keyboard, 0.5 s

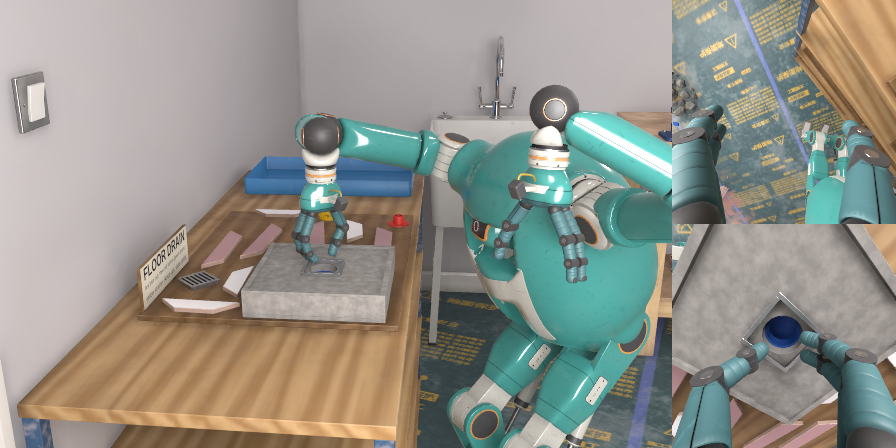R -39 529 1444, -1 100 -1, -80 -2 -59, 34, tips 0 -26 145, 12 25 146, -12 26 146. L 303 432 1118, -8 99 -12, -61 5 79, 126, tips 0 75 145, 12 -74 147, -12 -74 147. Base. Camera 628, -1 31 95, 100 2 0

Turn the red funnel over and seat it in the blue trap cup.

R> a16 r32 w95 k11 e26 j8 x1 thumb 0 -1 1 index 0 0 1 middle 0 -1 1
